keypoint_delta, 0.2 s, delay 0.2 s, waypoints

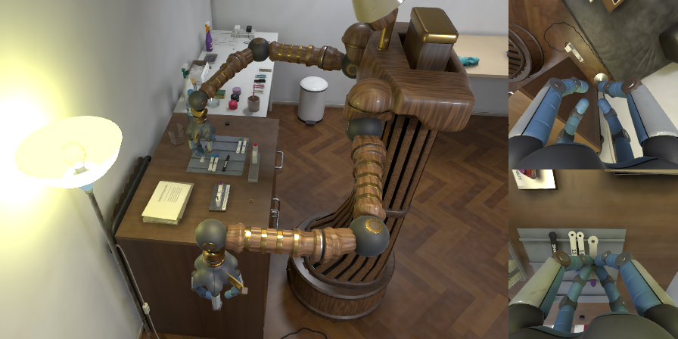R -239 1130 1386, 0 100 0, -63 -1 78, 11, tips 0 -15 177, 16 1 178, 1 16 178, -15 -2 178. L -108 1044 602, 0 100 0, 3 0 -100, 33, tips 0 26 179, 26 0 179, 0 -26 178, -27 0 179. Base. Camera 2062, 0 67 74, 100 0 0

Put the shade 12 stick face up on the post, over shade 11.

R530470431493500507507500489t500503498i493499497m499494497r507501497 L500500500500499495500499504t500499499i500499500m500500500r500500500 B500500500
